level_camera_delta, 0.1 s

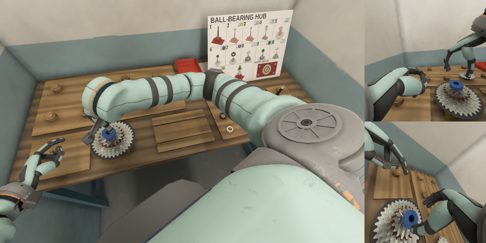R -221 428 251, 0 100 -1, -82 1 57, 52, tips 13 9 105, 18 72 106, 3 75 105. L -294 440 151, 46 71 54, 61 19 -77, 0, tips 28 -65 80, 24 -92 101, 4 -34 54. Base. Camera 577, 4 84 54, 100 -5 0

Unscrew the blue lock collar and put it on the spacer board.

R500513500500520501503t500496499i500501500m500499500 L500500500t500500500m500500500 B500500500
